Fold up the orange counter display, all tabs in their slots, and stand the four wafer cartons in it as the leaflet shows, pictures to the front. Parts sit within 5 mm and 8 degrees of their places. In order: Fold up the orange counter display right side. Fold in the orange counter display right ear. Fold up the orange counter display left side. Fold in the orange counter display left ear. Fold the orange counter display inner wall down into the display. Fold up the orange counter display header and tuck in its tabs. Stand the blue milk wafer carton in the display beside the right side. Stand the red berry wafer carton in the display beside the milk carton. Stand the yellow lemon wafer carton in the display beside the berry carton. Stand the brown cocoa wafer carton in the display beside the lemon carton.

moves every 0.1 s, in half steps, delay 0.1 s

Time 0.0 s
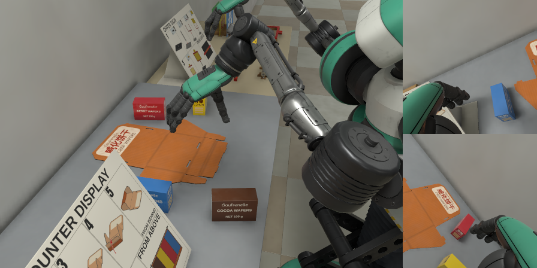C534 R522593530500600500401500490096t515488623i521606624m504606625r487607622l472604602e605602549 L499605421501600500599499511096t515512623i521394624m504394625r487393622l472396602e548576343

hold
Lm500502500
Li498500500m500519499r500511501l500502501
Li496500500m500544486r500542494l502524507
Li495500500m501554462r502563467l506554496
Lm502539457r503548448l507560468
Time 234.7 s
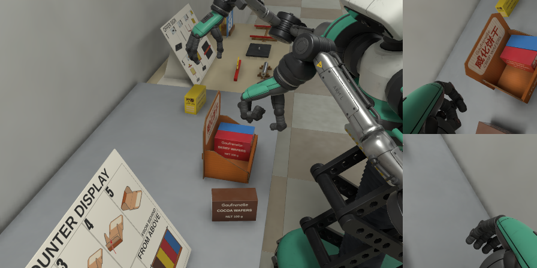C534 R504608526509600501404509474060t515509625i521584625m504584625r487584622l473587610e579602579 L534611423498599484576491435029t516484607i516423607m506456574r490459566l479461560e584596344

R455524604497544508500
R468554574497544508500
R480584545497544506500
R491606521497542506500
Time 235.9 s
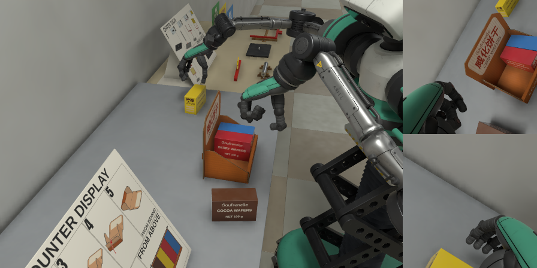C534 R494639551498600493407500536060t515509625i521584625m504584625r487584622l473587610e594601585 L534611423498599484576491435029t516484607i516423607m506456574r490459566l479461560e584596344

hold
R500518500
R498538498
R498556498
R498562498
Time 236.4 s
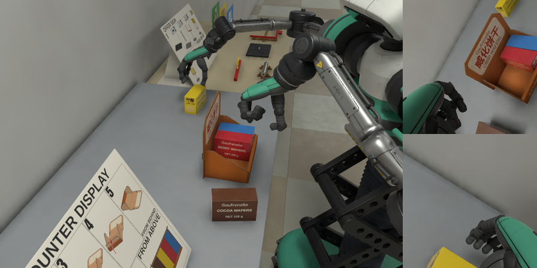C534 R494643550498600493407500536060t515509625i521584625m504584625r487584622l473587610e594601585 L534611423498599484576491435029t516484607i516423607m506456574r490459566l479461560e584596344

R500550500
R502530500
R502512500
hold
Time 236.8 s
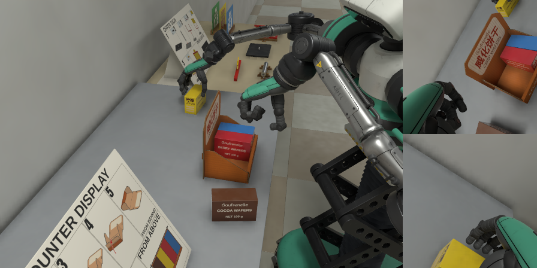C534 R494653550498600493406501535060t515509625i521584625m504584625r487584622l473587610e594603585 L534611423498599484576491435029t516484607i516423607m506456574r490459566l479461560e584596344

R500500500
hold
Rt500503500i500497500m500497500r500497500l500499500
R500500500t500509500i500492500m500492500r500492500l500493500
Rt500512500i500488500m500488500r500488500l500490500
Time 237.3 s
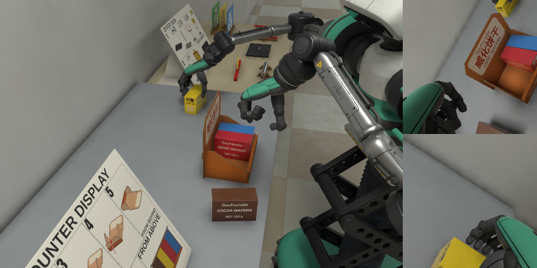C534 R494653550498600493407500535056t515511625i521582625m504582625r487582622l473586610e594603585 L534611423498599484576491435029t516484607i516423607m506456574r490459566l479461560e584596344

R500502500t500511500i500488500m500488500r500488500l500491499
Rt500502500i500499500m500497500r500494500l500493499
Rt500508498i499498499m500501499r500499499
R502504498t501517497i499495499m500500499r500498499
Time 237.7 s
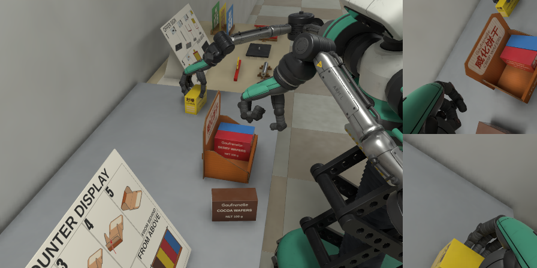C534 R494653550498600493407500535043t515516625i521574626m504574625r487573622l473574609e594603585 L534611423498599484576491435029t516484607i516423607m506456574r490459566l479461560e584596344

Rt501522495i500491498m500497499
R500498500t501520496i500490498r501498500
R500486500t501520496i500488498m500494499l500498500
R498470500r500497499
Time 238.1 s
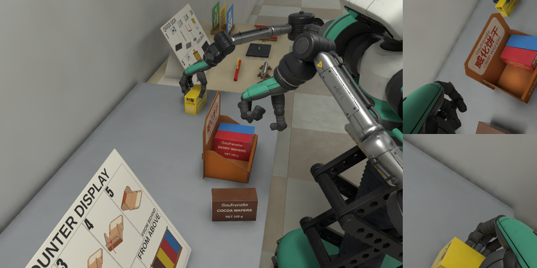C534 R494654550498600493406500535041t515519624i521574625m504575625r488574622l473573609e594603585 L534611423498599484576491435029t516484607i516423607m506456574r490459566l479461560e584596344

R500448500
R500438500
R502456500
hold
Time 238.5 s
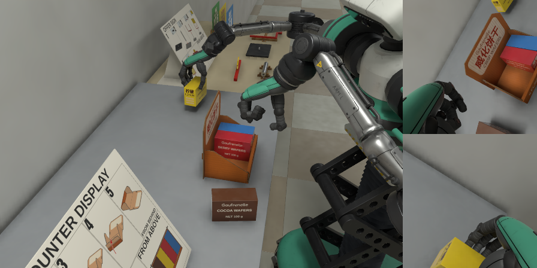C534 R494643550497600493407500536040t516519624i521574625m504574625r487574622l473571609e594602585 L534611423498599484576491435029t516484607i516423607m506456574r490459566l479461560e584596344

R500498500
hold
R500494500
R502478500502496500500
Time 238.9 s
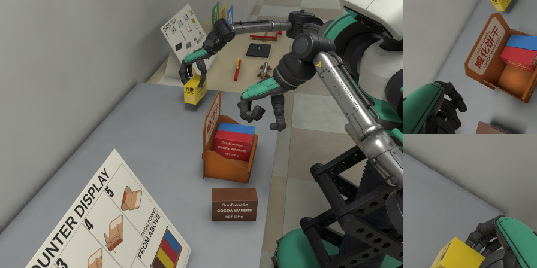C534 R494643550498600493407500536040t516519624i521574625m504574625r487574622l473571609e594602585 L534611423498599484576491435029t516484607i516423607m506456574r490459566l479461560e584596344

R502456500502492500500
R500420500500484500500t500520496e494486499
R500390500500478500500e490484498
R500370500500476500500
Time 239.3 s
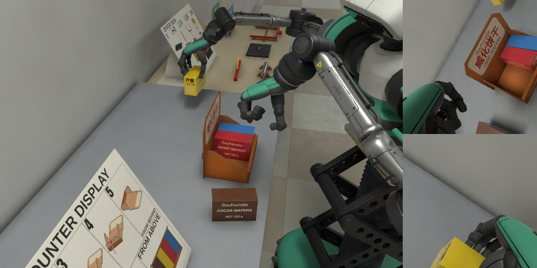C534 R494631550498600493404500528040t515519624i521574625m504574625r487574622l473571609e593600585 L534611423498599484576491435029t516484607i516423607m506456574r490459566l479461560e584596344

R502366498500474500500
R506372489500472500500
R514390474500472500500
R527422444500472500500
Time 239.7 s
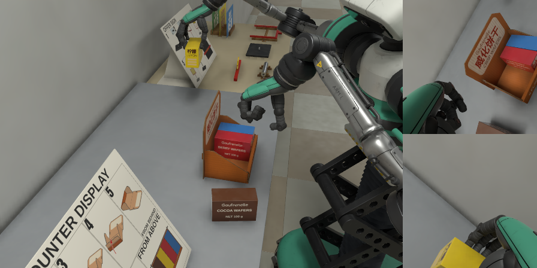C534 R495604549500600493400500509040t515519624i521574625m504574625r487574622l473571609e586599583 L534611423498599484576491435029t516484607i516423607m506456574r490459566l479461560e584596344

R542452416500472500500
R554478393500472500500
R562492382500474500500
R565500377500474500500e476502486
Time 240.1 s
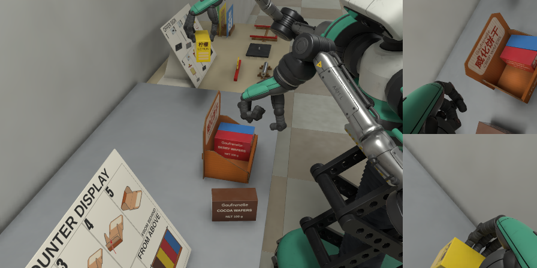C534 R503595530501600493401500489040t515519624i521574625m504574625r487574622l473571609e580599579 L534611423498599484576491435029t516484607i516423607m506456574r490459566l479461560e584596344

R563502375500472498500
R563500375498472498500t499520496r501498500
R563500375498472498500
R563500375500474500500
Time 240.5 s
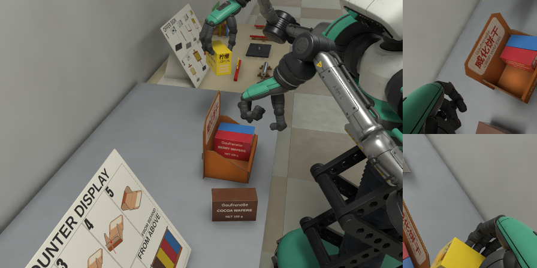C534 R516596504502600494405500470040t515519624i521574625m504574625r488574622l473571609e572600574 L534611423498599484576491435029t516484607i516423607m506456574r490459566l479461560e584596344

R563502377500472500500
R560508382498472500500
R554522395498472498500
R541552424498474498500
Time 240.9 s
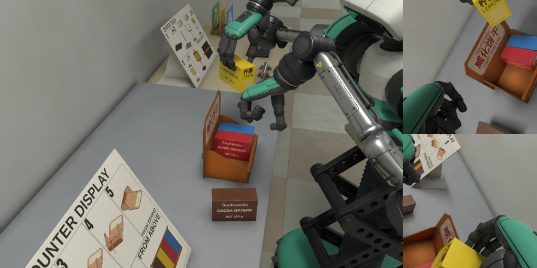C534 R529597479503600494413500451040t514519624i521574625m504574625r488575622l473571609e559601562 L534611423498599484576491435029t516484607i516423607m506456574r490459566l479461560e584596344

R526582452498474500500e506540501
R512604478498474500500e530552527
R503612494500476500500
R500592502500482500500t502520496
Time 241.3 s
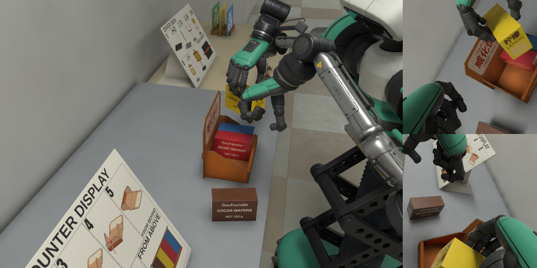C534 R533615470505600495423501436040t514519624i521574625m504574625r488575622l473571609e558608560 L534611423498599484576491435029t516484607i516423607m506456574r490459566l479461560e584596344

R500562502498488500500
R500530500
R500510500500498500500
hold
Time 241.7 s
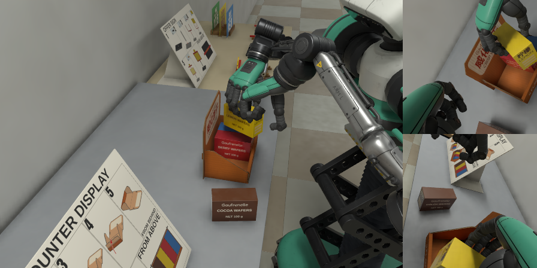C534 R533626470505600495428500430040t515519624i521574625m504574625r488575622l473571609e564615565 L534611423498599484576491435029t516484607i516423607m506456574r490459566l479461560e584596344

hold
R497500495502492500500
R492500489504484501500
R483502479506474499500
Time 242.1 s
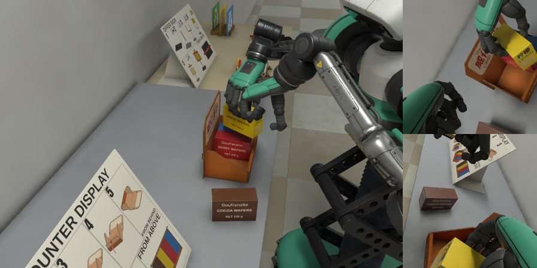C534 R533626469506600496431501427040t515519624i521574625m504574625r488574622l473571609e564615564 L534611423498599484576491435029t516484607i516423607m506456574r490459566l479461560e584596344

R480504472507468497500
R479506470507464497500
R479504470509462497500
R479504470509462497500
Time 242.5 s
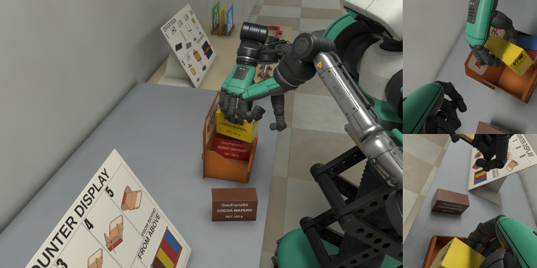C534 R529628464508600503450507413040t515519624i521574625m504574625r488574622l473571609e558616557 L534611423498599484576491435029t516484607i516423607m506456574r490459566l479461560e584596344

R478508472509464497500
R480528474511470496500
R483552481513480496500
R490578486515490496500
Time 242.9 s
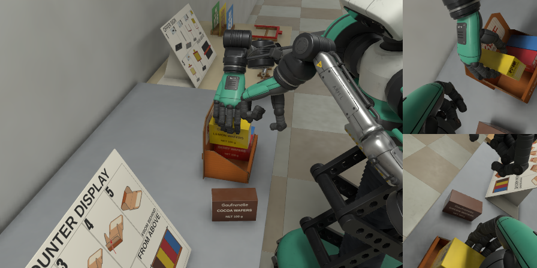C534 R524632459510599513473515405040t515519624i521574625m504574625r488574622l473571609e552616548 L534611423498599484576491435029t516484607i516423607m506456574r490459566l479461560e584596344

R497590493515496496500
R504574501511500498500
R507550507506502499500
R505526509
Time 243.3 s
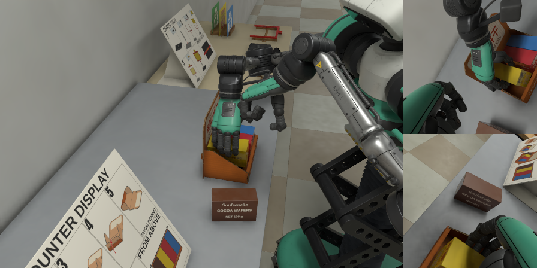C534 R524648458512597522476524406040t515519624i521574625m504574625r488574622l473571609e552621544 L534611423498599484576491435029t516484607i516423607m506456574r490459566l479461560e584596344

R505514507
R501504504
hold
hold
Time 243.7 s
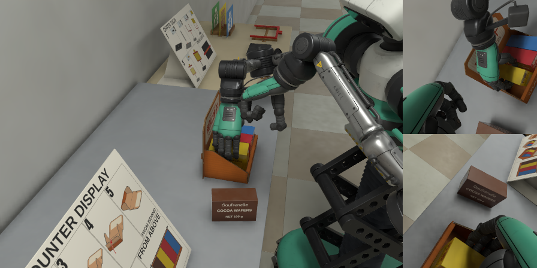C534 R524651459512597523476525406040t515519624i521574625m504574625r488574622l473571609e554622546 L534611423498599484576491435029t516484607i516423607m506456574r490459566l479461560e584596344

hold
Rt501510498i500494499m500497499r500498500
R500498498t500499500i500499500m500499500r500499500
Ri500501500m500501500r500501500l500501500
R501496496t500499500i500502500m500502500r500502500l500502500
R501494496t500499500i500503500m500503500r500503500l500503500
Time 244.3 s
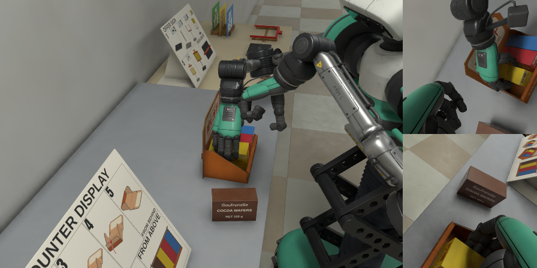C534 R524651459512597523476525406044t515516625i521575626m504575625r488575622l473571609e554622545 L534611423498599484576491435029t516484607i516423607m506456574r490459566l479461560e584596344

R499490496t500498500i500503500m500503500r500504500l500504500
R499482496t500493500i500507500m500508500r500509500l500513500
R501470496t500494500m500506500r500510499l500510500e491482494
R509454497t500496500m500504500r500510499l500505500e489476494
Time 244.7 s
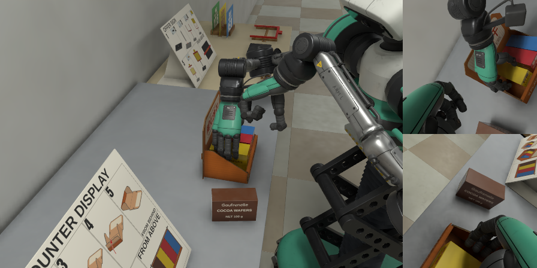C534 R524649458512597522475525406052t515513625i521580626m504580625r488579622l473578609e553621544 L534611423498599484576491435029t516484607i516423607m506456574r490459566l479461560e584596344

R515446496t500499500r500503499l500503500e487474492
R511462498500498500500r500499500
Rr500497500
hold
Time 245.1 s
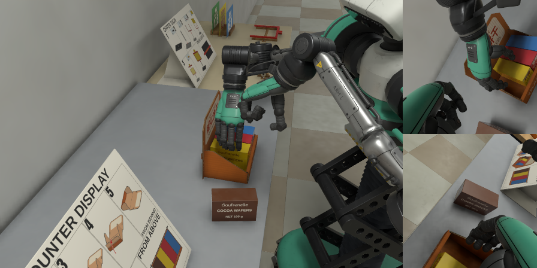C534 R526640458511597523476525406059t515509625i521583626m504584625r488586621l473586609e551617544 L534611423498599484576491435029t516484607i516423607m506456574r490459566l479461560e584596344

R500500500
R502496498 L503500496
R506484491 L507504481502496500500
R507472479498498500500 L515510460504490501500
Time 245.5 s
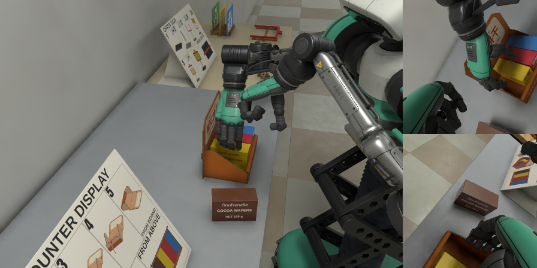C534 R526640458512597523476525406059t515509624i521583626m504584625r488585621l473586609e551617543 L534611423498599484576491435029t516484607i516423607m506456574r490459566l479461560e584596344

R508470449492492501500 L526520425506480501500
R508476416486486502500 L537528397508474501500
R506486391482480501500 L542532379510470502500
R503494383480478501500 L545534372510468502500
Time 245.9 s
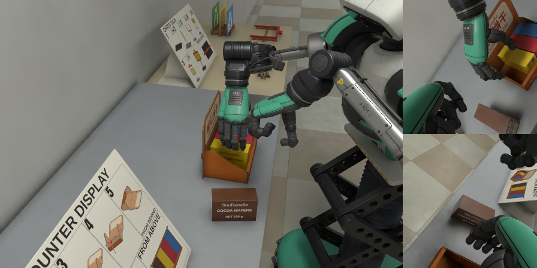C534 R527635447510598518481520404059t515509625i521583626m504584625r488584621l473586609e547616536 L539615409499599488583494445029t516484607i516423607m506456574r490459566l479461560e603597335

R501506383480480501500 L548536370508466499500
R500516389479482503500 L547534372508466499500e680446529
R500520411481486503500 L545532376510468502500e651464545
R502520439488490502500 L539530385510472502500
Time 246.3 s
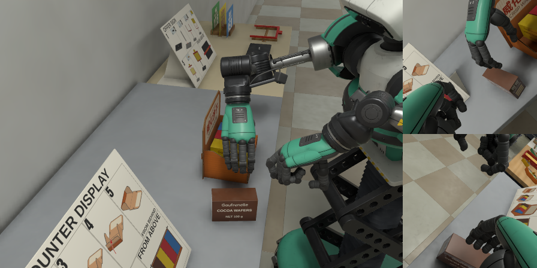C534 R527635423508600506496506400059t515509625i521583626m504584625r488584621l473586609e545618518 L548623382501600495594498466029t516484607i516423607m506456574r490459566l479461560e643587334

R501512470494494501500 L531524410506478501500
L522516441504484501500
L511506471
R500500502
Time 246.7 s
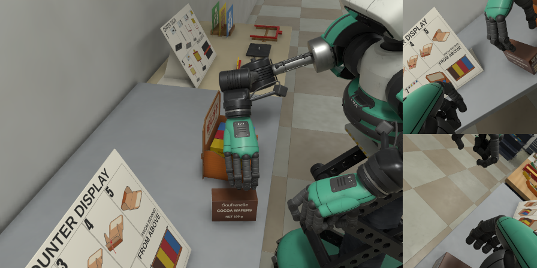C534 R527638414507600501501501400059t515509625i521583626m504584625r488584621l473586609e545619512 L554628363499600501598501482029t516484607i516423607m506456574r490459566l479461560e661583342

hold
hold
R500518500
R500538500
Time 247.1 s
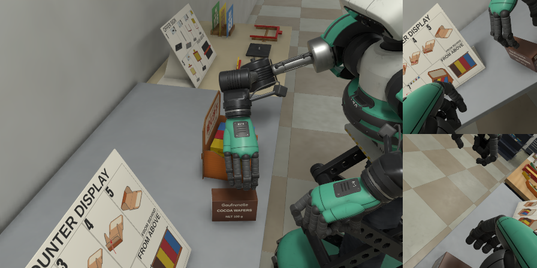C534 R527638414507600501501501400059t515509625i521583626m504584625r488584621l473586609e545619512 L554628362500600501599501483029t516484607i516423607m506456574r490459566l479461560e662583342

R500556500
R500562500
R500552500
R500532500
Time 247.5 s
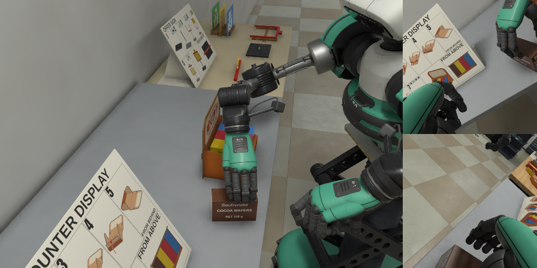C534 R527650414507600501501501400059t515509625i521583626m504584625r488584621l473586609e547624514 L554628362500600501599500483029t516484607i516423607m506456574r490459566l479461560e662583342

R500514500
hold
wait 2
Rt500505500i500495500m500494500r500494500l500494500
R500500500t500511500i500489500m500489500r500489500l500488500
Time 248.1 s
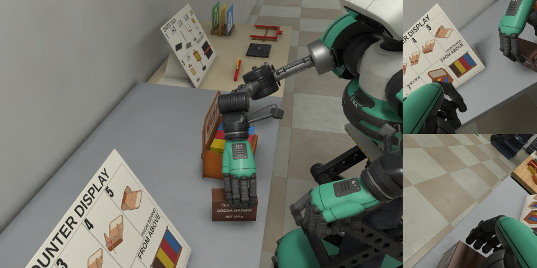C534 R527653414507600501501501400059t515509625i521583626m504584625r488584621l473586609e548626514 L554628362500600501599500483029t516484607i516423607m506456574r490459566l479461560e662583342

Rt500512500i500488500m500488500r500488500l499488500
R500502500t500511500i500489500m500490500r500489500l499494500
Rt500502499i500498499m500500499r500501500l500496500
R502504502t501511498i499496499m500500499r500499500
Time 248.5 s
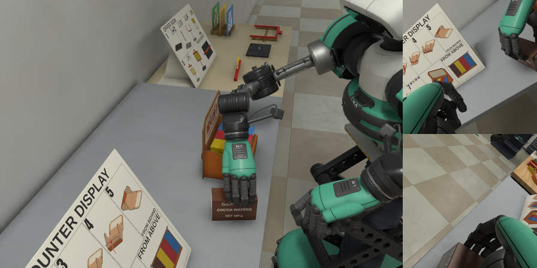C534 R527653414507600501501501400042t515516625i521573626m504573626r488573622l472574609e548626514 L554628362500600501599500483029t516484607i516423607m506456574r490459566l479461560e662583342

Rt501520496i499493498m500498499
R500498500t501521496i499490498m500495499
R500486500t501521496i500488498m500493499l500499500
R500470500r500497499l500498500e491484503
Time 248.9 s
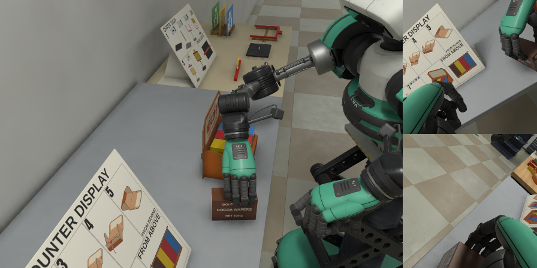C534 R527653414507600501501501400041t515518624i521574625m504574625r488574622l473571609e548626514 L554628362500600500599500483029t516484607i516423607m506456574r490459566l479461560e661583342

R500450500e488474500
R502440500m500493498e488472496
R502454500
hold
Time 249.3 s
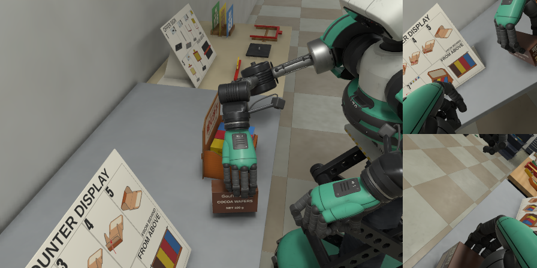C534 R527645414507600501501501400040t515518624i521573626m504574626r488574621l473570609e546622514 L554628362500600501599500483029t516484607i516423607m506456574r490459566l479461560e662583342

hold
hold
R500498500
R500494502
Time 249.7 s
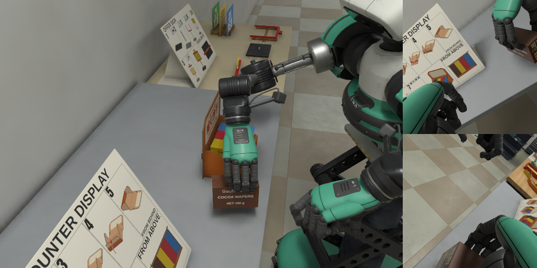C534 R527642414507600501501501400040t515518624i521573626m504574626r488574621l473570609e546621513 L554628362500600501599500483029t516484607i516423607m506456574r490459566l479461560e662583342

R502480511498508500500
R504462525500516500500
R507434546500526500500
R510412564500536500500
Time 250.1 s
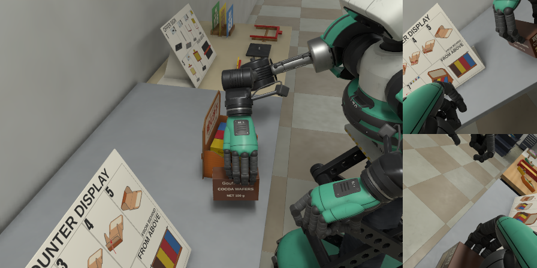C534 R528637418507600500493501400040t515518624i521573626m504574626r488574621l473570609e546620516 L554628362500600501599500483029t516484607i516423607m506456574r490459566l479461560e661583342

R512416587500544500500
R515434604502548500500
R518464623502548500500
R519490633502548500500
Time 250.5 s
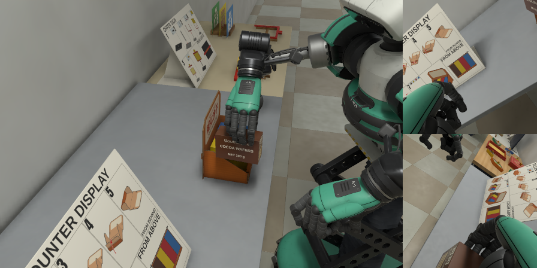C534 R531621436506600497462500407040t515518624i521573626m504574626r488574621l473570609e546615530 L554628362500600501599501483029t516484607i516423607m506456574r490459566l479461560e662583342

R519512633500546498500e557504625
R518524623502542498500
R515526592502532498500
R510520560502522498500t500521495
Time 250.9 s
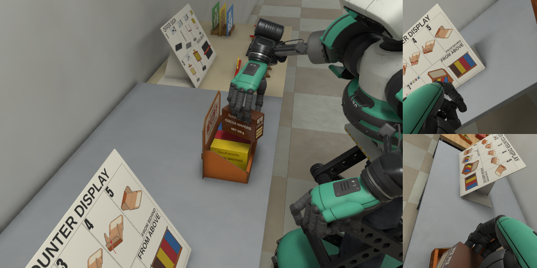C534 R535624462505600495435499424040t515518624i521573626m504574626r488574621l473570609e557616555 L554628362500600501599501483029t516484607i516423607m506456574r490459566l479461560e662583342

R503512529502512498500
hold
hold
hold
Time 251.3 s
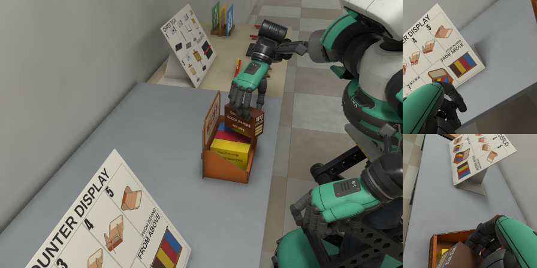C534 R535626468505600495429500429040t515518624i521573626m504574626r488574621l473570609e563616563 L554628362500600501599500483029t516484607i516423607m506456574r490459566l479461560e662583342

R497498495495490503500
R491496490491480507500
R488496486488474510500
R486496484486470512500
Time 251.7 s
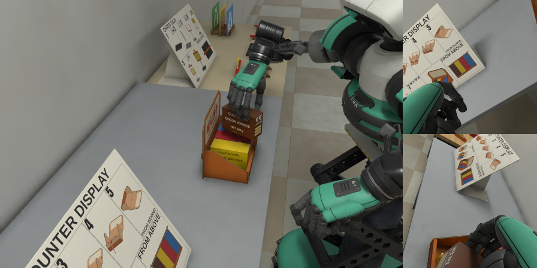C534 R534626466503600492436495423040t515518624i521573626m504574626r488574621l473570609e564617563 L554628362500600501599500483029t516484607i516423607m506456574r490459566l479461560e662583342

R487496482484468512500
R484494483484468510500t499520496
R484496483486468510500
R484496483486470512500
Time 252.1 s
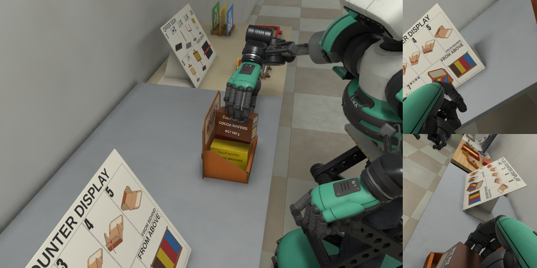C534 R531625462498598481457482412040t515518624i521573626m504574626r487574621l473570609e566620564 L554628362500600501599500483029t516484607i516423607m506456574r490459566l479461560e662583342

R486496484486472510500
R488498488487476508500
R494514499483486507500
R496528510481496507500
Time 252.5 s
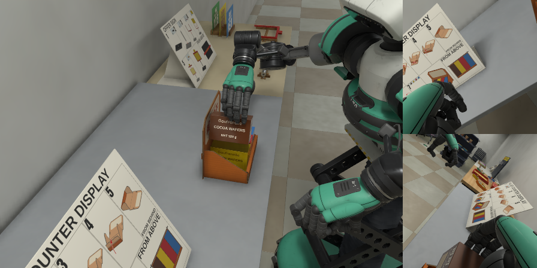C534 R528625459496596471476471407040t514518624i521573626m504574626r487574621l473570609e566623563 L554628362500600501599500483029t516484607i516423607m506456574r490459566l479461560e662583342

R497528508487500504500
R496518497
R496510489
R496508487
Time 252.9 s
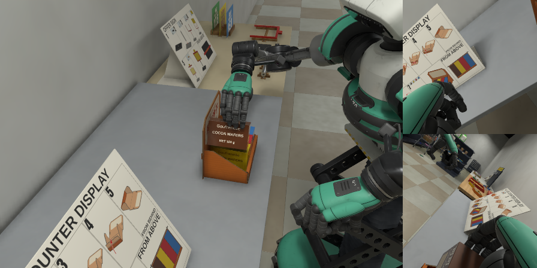C534 R527630459494593464477463410040t514518624i521573626m504574626r487574621l473570609e572627566 L555628362500600500599501483029t516484607i516423607m506456574r490459566l479461560e662583342

R496506489
R497506491
R499506496
R497510495504500501500
